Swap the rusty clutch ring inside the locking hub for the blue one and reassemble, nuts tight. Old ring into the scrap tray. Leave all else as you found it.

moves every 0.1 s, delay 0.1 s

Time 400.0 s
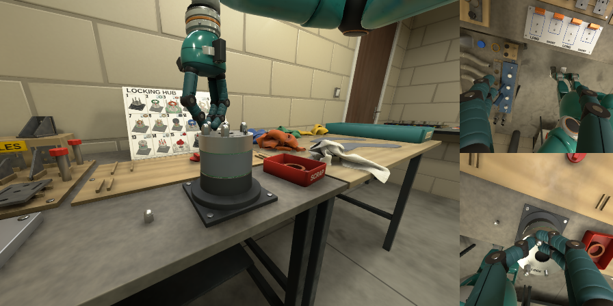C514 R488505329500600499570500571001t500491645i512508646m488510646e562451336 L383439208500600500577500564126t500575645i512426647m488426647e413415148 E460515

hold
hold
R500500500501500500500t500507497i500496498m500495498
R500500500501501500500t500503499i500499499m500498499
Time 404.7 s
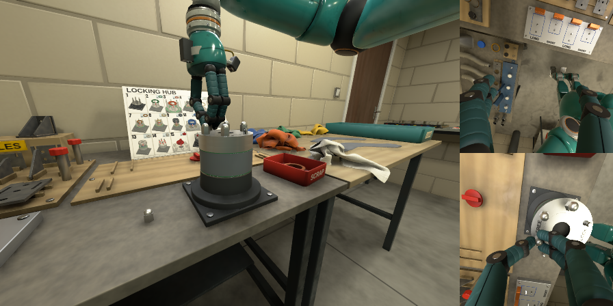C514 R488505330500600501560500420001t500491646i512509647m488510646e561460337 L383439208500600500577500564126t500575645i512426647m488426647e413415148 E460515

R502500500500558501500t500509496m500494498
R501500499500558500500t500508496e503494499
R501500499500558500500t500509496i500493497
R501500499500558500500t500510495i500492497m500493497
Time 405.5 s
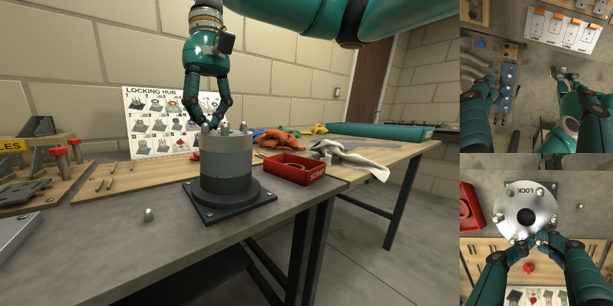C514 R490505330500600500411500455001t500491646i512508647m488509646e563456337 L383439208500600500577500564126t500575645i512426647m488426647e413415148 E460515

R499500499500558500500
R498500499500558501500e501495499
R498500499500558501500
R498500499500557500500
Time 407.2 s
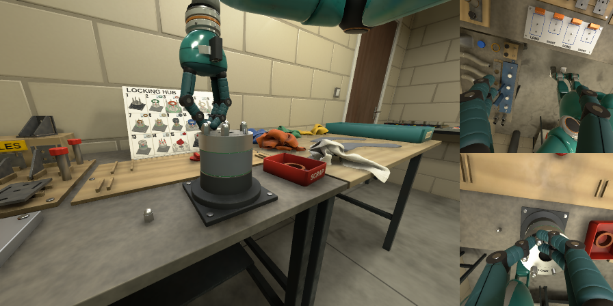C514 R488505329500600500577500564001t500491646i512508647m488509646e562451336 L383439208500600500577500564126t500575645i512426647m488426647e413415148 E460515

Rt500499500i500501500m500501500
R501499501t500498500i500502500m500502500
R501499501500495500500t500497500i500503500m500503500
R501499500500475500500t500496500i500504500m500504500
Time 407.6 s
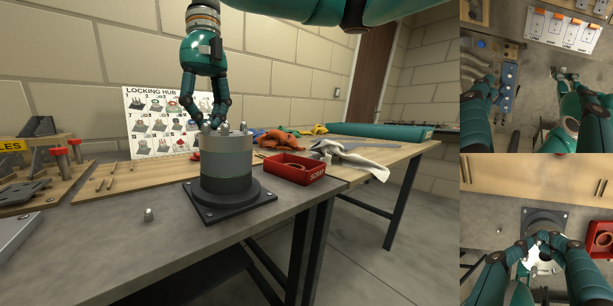C514 R488505329500600500578500563004t500489646i512509647m488511646e562451336 L383439208500600500577500564126t500575645i512426647m488426647e413415148 E460515

R501499499500454500500t500492499i500508500m500509500
R501499499500444500500m500507500
R501499500500443500500t500496500m500503500e500501500
R501500500500443500500t500499500
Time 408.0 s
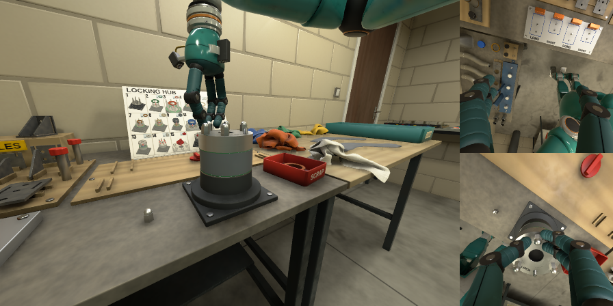C514 R489504329500600500530500595018t500482645i512516647m488518646e562452336 L383439208500600500577500564126t500575645i512426647m488426647e413415148 E460515

R501500500500442500500
R501501500500442500500
R500500501501443500500
R500500501501443500500e499500500
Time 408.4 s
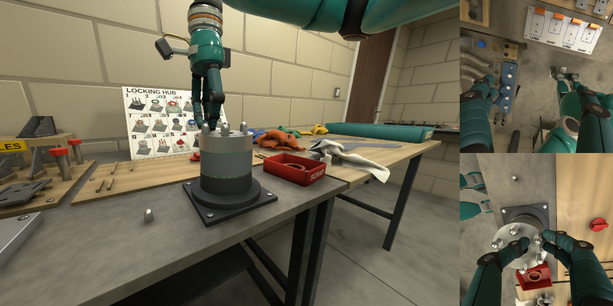C514 R489504329500600499447500585020t500481646i512518647m488518646e563454336 L383439208500600500577500564126t500575645i512426647m488426647e413415148 E460515

R500500501500442499500
R501499501500442500500
R500500501500443500500
R500500501500443500500
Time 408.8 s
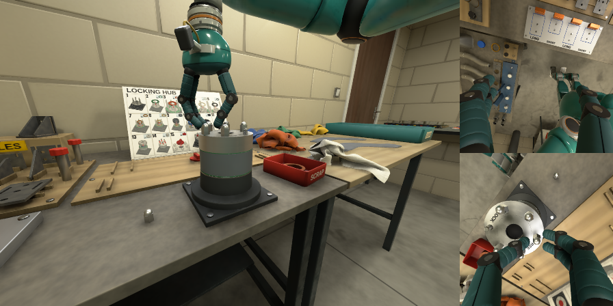C514 R489504330500600500401500513020t500481646i512518647m488518646e563455336 L383439208500600500577500564126t500575645i512426647m488426647e413415148 E460515

R500500501500442499500
R500500501500442500500e499501500
R499500501500443500500
R499500500501443500500
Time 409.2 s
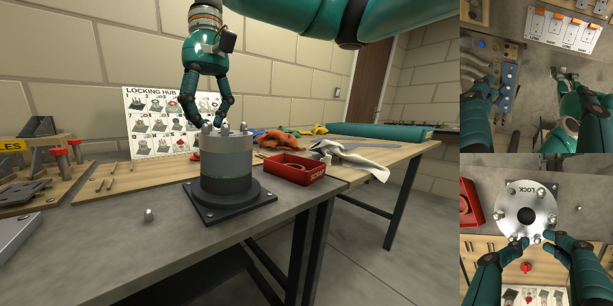C514 R489504330500600500426500433020t500481646i512518647m488518646e562457337 L383439208500600500577500564126t500575645i512426647m488426647e413415148 E460515

R499501500500443500500
R498500499500442500500
R497501498500442500500e497502501
R498502497500443500500
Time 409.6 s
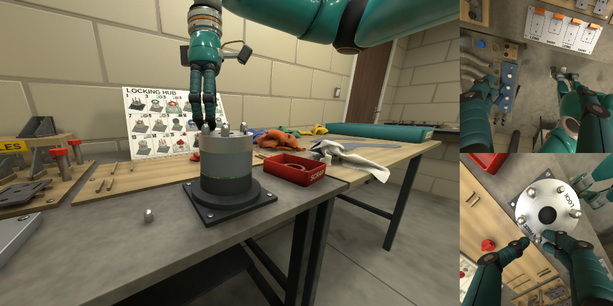C514 R488504330500600500503500400020t500481646i512518647m488518646e561460337 L383439208500600500577500564126t500575645i512426647m488426647e413415148 E460515

R499501496500447500500t500504500i500495500m500496500
R500500497501467500500t500505500m500496500
R500500499501488500500t500505500i500494500m500496501
R500500500500498500500t500505500i500494500m500496500
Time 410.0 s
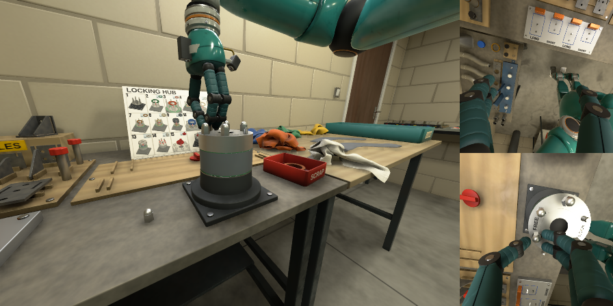C514 R488505329500600500568500427014t500484646i512515647m488515646e560460337 L383439208500600500577500564126t500575645i512426647m488426647e413415148 E460515

Rt500505500i500494500m500495500
Rt500501500i500499500m500494500
Rm500495500
Rt500499499m500495500
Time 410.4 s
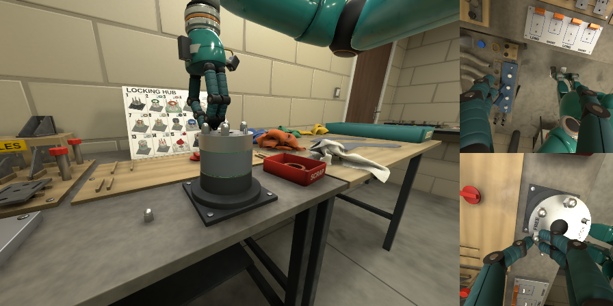C514 R488505329500600500570500428007t500487646i512512648m488510647e560461337 L383439208500600500577500564126t500575645i512426647m488426647e413415148 E460515

Rt500506498i500494498m500498499
Rt500514494i500488495m500493496
Rt500521490i500482492m500488493
Rt500521489i500481491m500488493
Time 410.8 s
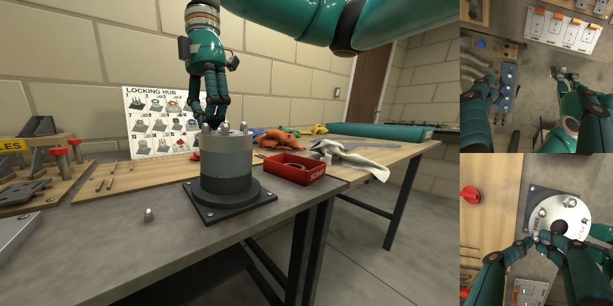C514 R488505329500600500569500428003t500488645i512511647m488505646e560461337 L383439208500600500577500564126t500575645i512426647m488426647e413415148 E460515

R500500500500504500500t500519490m500492496
R500500500500524500500
R500500501500545500500m500496498
R500500501500555500500e500494499
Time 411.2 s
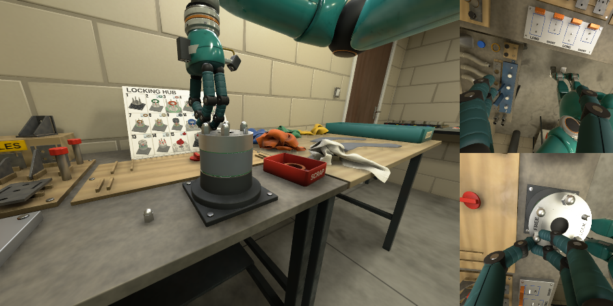C514 R488505329500600500557500418000t500490645i512511647m488498642e560460337 L383439208500600500577500564126t500575645i512426647m488426647e413415148 E460515

R500500501500557500500
R500500501500557500500
R500500501500558501500
R500500501500558501500e503494499
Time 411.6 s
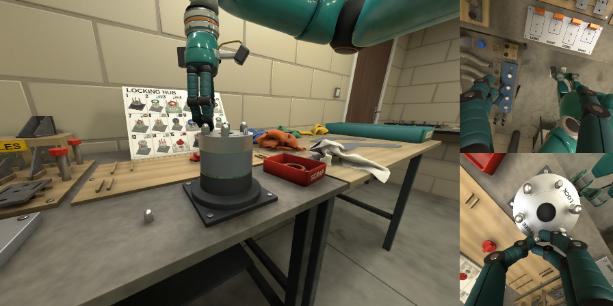C514 R488505330501600500478501403000t500490645i512511647m488498642e560459337 L383439208500600500577500564126t500575645i512426647m488426647e413415148 E460515

R501500501499557501500
R501499500499557500500
R501500500500558500500
R500500500500558500500
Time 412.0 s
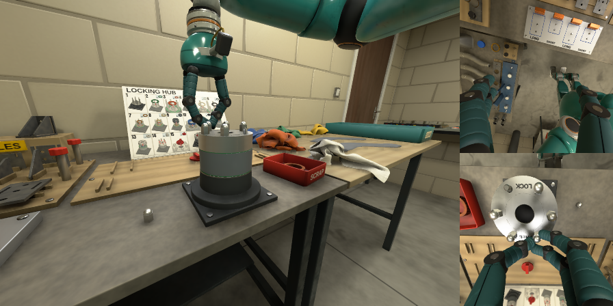C514 R488505331500600500411500454000t500490645i512511647m488498642e561457337 L383439208500600500577500564126t500575645i512426647m488426647e413415148 E460515

R500499500500557501500e503493498
R500499499500557501500
R500500499501558500500
R500500499500558500500
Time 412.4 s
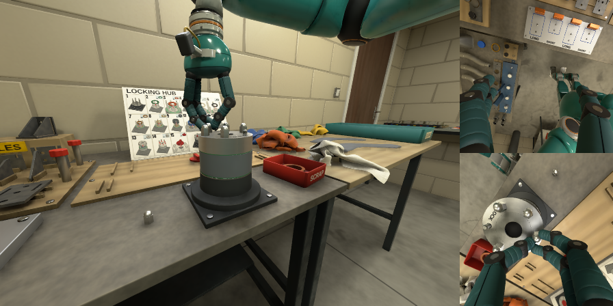C514 R490506331500600500407500537000t500490645i512511647m488498642e563456336 L383439208500600500577500564126t500575645i512426647m488426647e413415148 E460515

R500499499500556501500
R499500499500547501500
R499500500500539500500e501494499
R499499500500535500500
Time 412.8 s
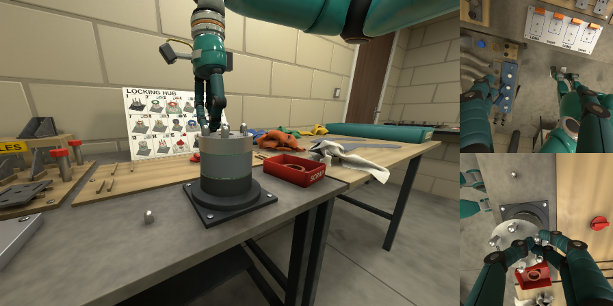C514 R490506330500600500462501592000t500490645i512511647m488498642e564455336 L383440208500600500577500564126t500575645i512426647m488426647e413415148 E460515

R499499500501534500500
R499499500501534501500
R499500500500534501500
R499500501500534500500
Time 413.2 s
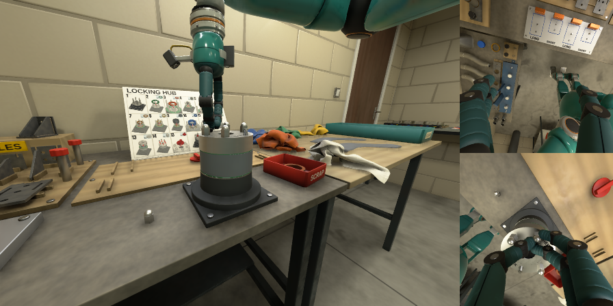C514 R490505329500600500513500599000t500490645i512511647m488498642e564453336 L383439208500600500577500564126t500575645i512426647m488426647e413415148 E460515

R499499501500531500500
R499499501500520500500
hold
hold
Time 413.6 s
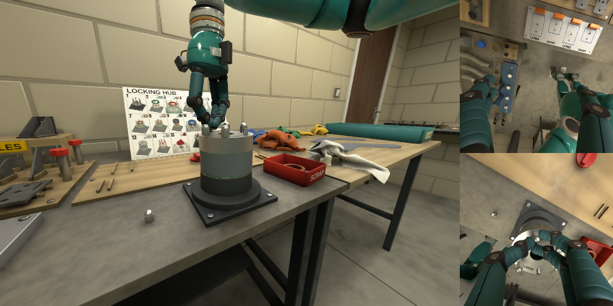C514 R490505329500600499552500586000t500490645i512511647m488498642e564453336 L383439208500600500577500564126t500575645i512426647m488426647e413415148 E460515

hold
R500499502501502501500t500509496i500490496m500498499
Rt500499500i500499500m500499500
R500499502500501500500t500499500i500501500m500502500
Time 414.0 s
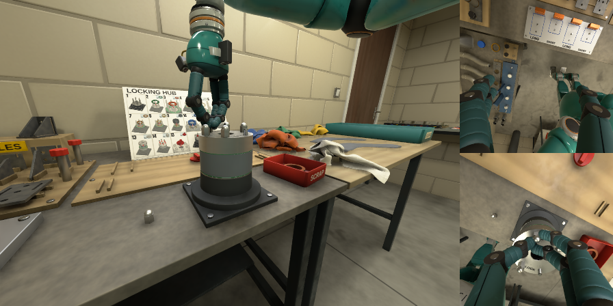C514 R490505329500600500553500585000t500489645i512511647m488498642e564453336 L383439208500600500577500564126t500575645i512426647m488426647e413415148 E460515

R500499502500499500500t500498500i500503500m500503500
R499499501500500500500t500498499i500504499m500505500
R499497500t500502499i500500499m500501500
R497488496500499500500t500497500i500503500m500509502
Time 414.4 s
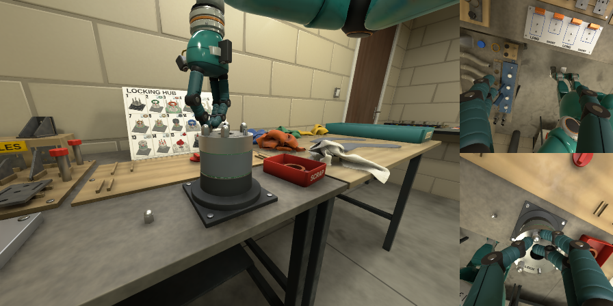C514 R490505329500600500554500584005t500486645i512514647m488501642e564452336 L383439208500600500577500564126t500575645i512426647m488426647e413415148 E460515

R494479491500493500500t500495500m500512503
R490482486500476500500t500496501m500513504e486492500
R487492481500459500500i500501500m500509503e482496501
R485498476500451500500m500505502
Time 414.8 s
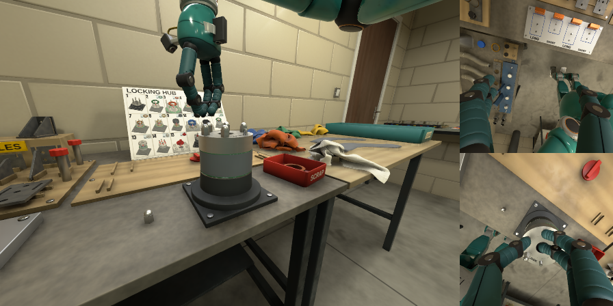C514 R486498324500600500531500595015t500482645i512516647m488512645e560450336 L383439208500600500577500564126t500575645i512426647m488426647e413415148 E460515

R483500474500450500500m500503501
R483504476500450500500
R483508478500450500500
R484514481500450500500
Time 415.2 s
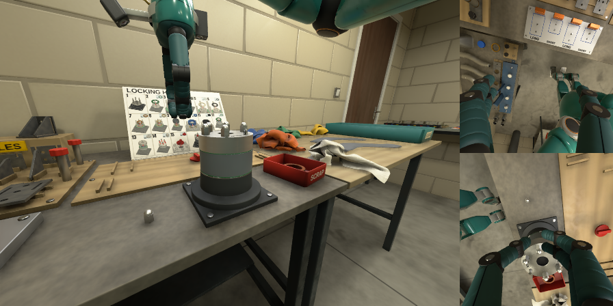C514 R479499314500600500456500590016t500483646i512516647m488516646e550452337 L383439208500600500577500564126t500575645i512426647m488426647e413415148 E460515

R486521485500450500500e480513501
R487527489500450500500e484516501
R488530491500450500500e485519501
R489531492500450500500e487520500
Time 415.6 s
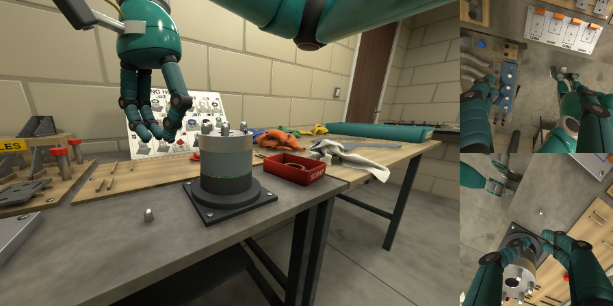C514 R473508307500600500406500535016t500483646i512516647m488516646e541458337 L383439208500600500577500564126t500575645i512426647m488426647e413415148 E460515

R489532492500451500500e488521500
R490531494500457500500
R493534495500465500500
R496529497500477501500
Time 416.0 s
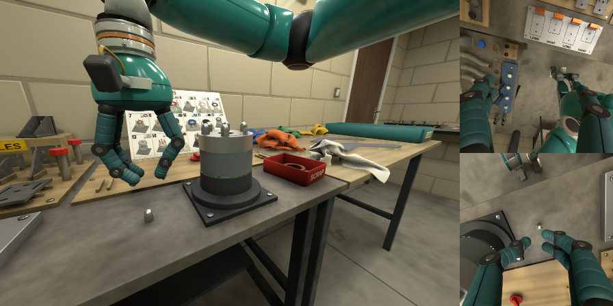C514 R468523304501600500405501468016t500483646i512516647m488516646e535467337 L383439208500600500577500564126t500575645i512426647m488426647e413415148 E460515

R499524499500487500500
R500514500
R500504500500499500500
hold
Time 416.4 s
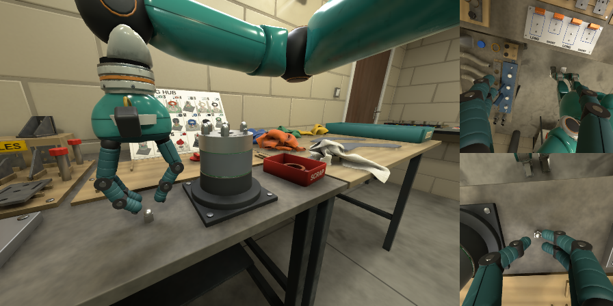C514 R468532304500600500413501451016t500483646i512516647m488516646e534473337 L383439208500600500577500564126t500575645i512426647m488426647e413415148 E460515

hold
R500500500
R500501500
R500507500
R500514500
R500516501
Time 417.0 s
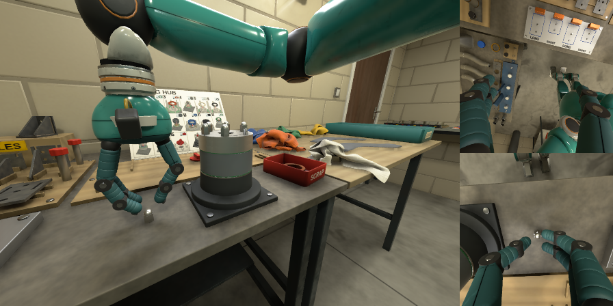C514 R468533304500600500413500452016t500483646i512516647m488516646e534474337 L383439208500600500577500564126t500575645i512426647m488426647e413415148 E460515

R500514501t500504500i500495500m500496500
R500508500t500505500m500495500
Rt500505500i500495500
Rt500505500i500495500m500495500
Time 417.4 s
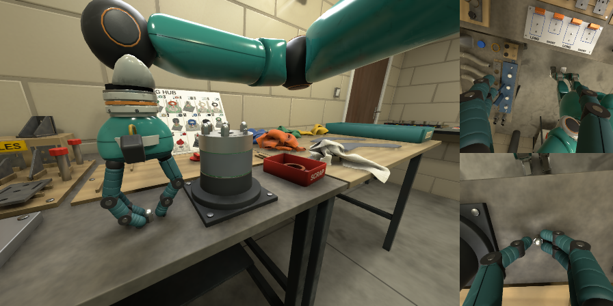C514 R468538304500600500413500452011t500485646i512514647m488514647e534477337 L383439208500600500577500564126t500575645i512426647m488426647e413415148 E460515

Rt500505500i500495500m500495500
Rt500505500i500495500m500495500
Rt500500499i500500499m500495500
Rt500503499i500498499m500498499
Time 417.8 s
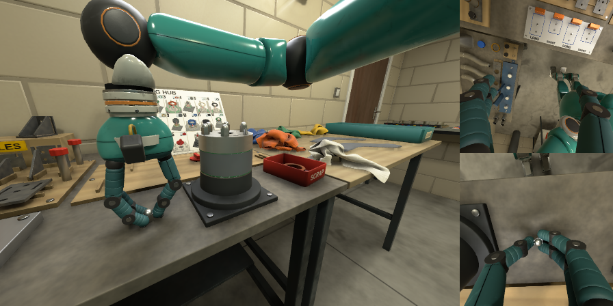C514 R468538304500600500413500452003t500489646i512510647m488509647e534477337 L383439208500600500577500564126t500575645i512426647m488426647e413415148 E460515

Rt500506497i500495498m500496498
Rt500509496i500493497m500496497
R500498501i500494498m500495498
R500485501500497500500t500508497m500495498
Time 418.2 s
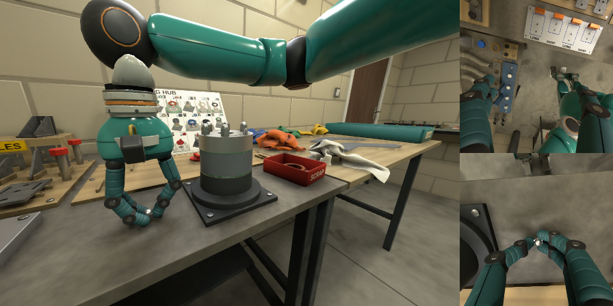C514 R468538304500600500413501451002t500490645i512509647m488508647e534477337 L383439208500600500577500564126t500575645i512426647m488426647e413415148 E460515

R500470501500492500500
R502461501500481500500
R504460502500469500500
R507464505500460500500e508478501
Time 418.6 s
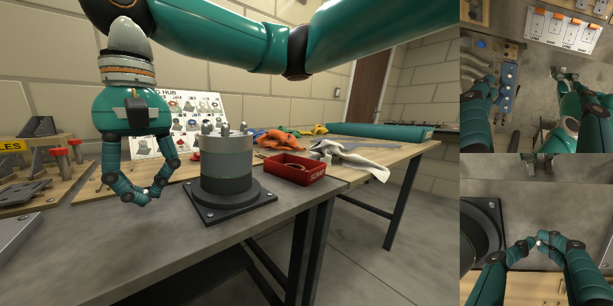C514 R468527304500600500421500439001t500490645i512509647m488509647e535471337 L383439208500600500577500564126t500575645i512426647m488426647e413415148 E460515

R509468506500454500500e510481501
R510469507500452500500e509485500
R511469507500452499500e509487500
R511470508500452499500e511487500
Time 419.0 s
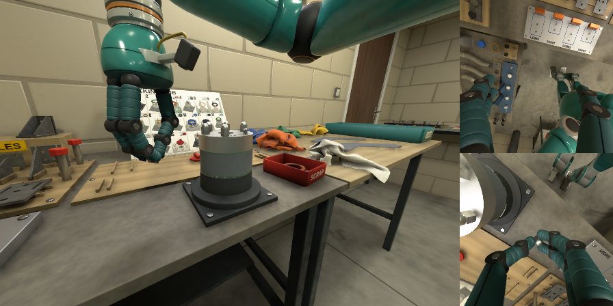C514 R472512307500600500475500403001t500490645i512509647m488509647e539463338 L383439208500600500577500564126t500575645i512426647m488426647e413415148 E460515

R514472508500451500500
R521476510500453500500
R529483512501457500500
R537491513501462500500
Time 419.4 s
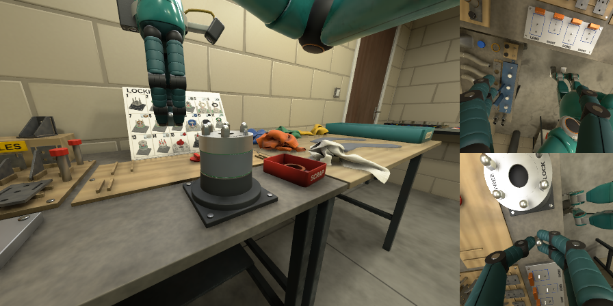C514 R479500310500600500545500411001t500490645i512509647m488509647e546458338 L383439208500600500577500564126t500575645i512426647m488426647e413415148 E460515

R543498514500466499500
R544502515500466499500
R541504514500468499500e550496490
R530508510500478500500e539495489
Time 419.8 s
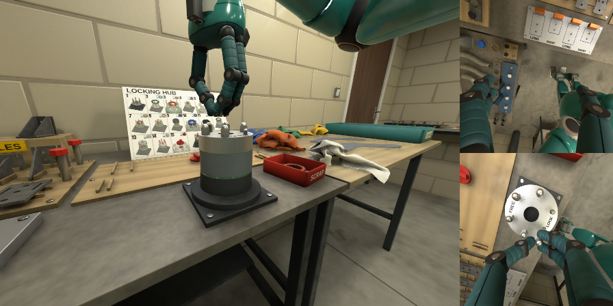C514 R496498316500600500585500448001t500491645i512509647m488509647e566458336 L383439208500600500577500564126t500575645i512426647m488426647e413415148 E460515

R518511505500489500500
R507507502
hold
R499501500500500499500
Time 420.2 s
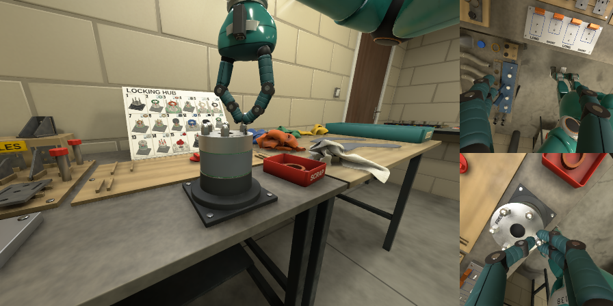C514 R506501319499600500594501467001t500491645i512509647m488509647e578457333 L383439208500600500577500564126t500575645i512426647m488426647e413415148 E460515

hold
R500500500
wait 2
R500501500
R500502500
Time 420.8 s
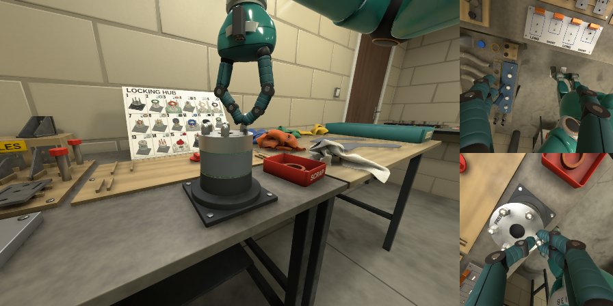C514 R506501319500600500594500467001t500491645i512509647m488509647e577457333 L383439208500600500577500564126t500575645i512426647m488426647e413415148 E460515

R501504500
R500506500
R500506500t500506498i500493497m500494497
R500505500
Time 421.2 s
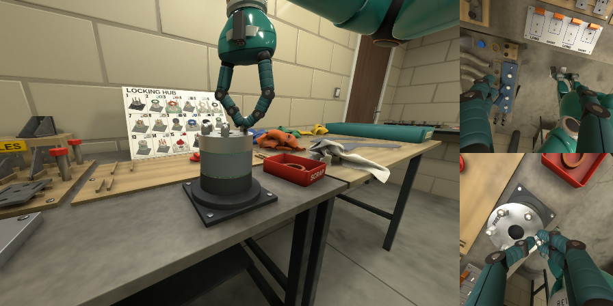C514 R506503319500600500594500467001t500491645i512509647m488509647e577458333 L383439208500600500577500564126t500575645i512426647m488426647e413415148 E460515

R500505500
hold
hold
R500500500
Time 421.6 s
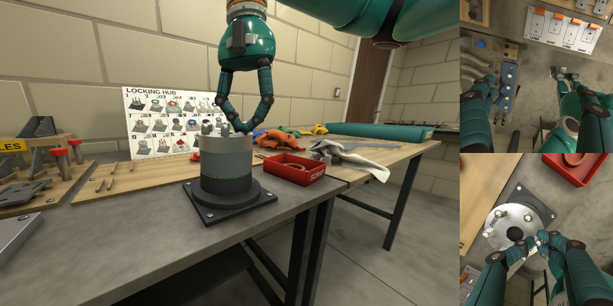C514 R506505319500600500594500467001t500490646i512508646m488508646e578458333 L383439208500600500577500564126t500575645i512426647m488426647e413415148 E460515

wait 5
R500500501500524500500t500510496i500493497m500494498
R501501501500548501500i500492497m500493497
R501501501500556501500t500510495
R501500501500557500500
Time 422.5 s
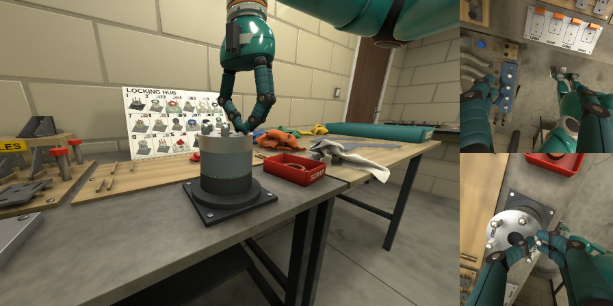C514 R506505320500600500577500436001t500490646i512508646m488508646e578458333 L383439208500600500577500564126t500575645i512426647m488426647e413415148 E460515

R501500501500557500500
R501500500500557500500e503492498
R501500500500557500500
R501500499500557500500
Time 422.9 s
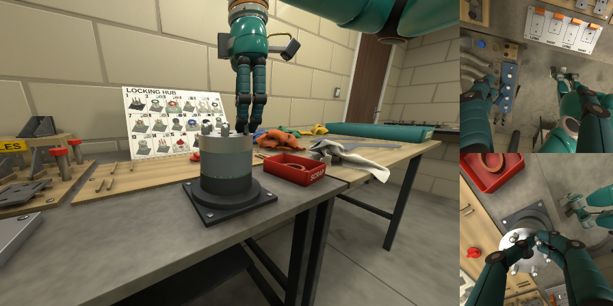C514 R506505320500600500502500400000t500491645i512508646m488508646e579456332 L383439208500600500577500564126t500575645i512426647m488426647e413415148 E460515

R501500499500557501500
R501500499500556501500
R501500499500557500500
R500500499500557500500
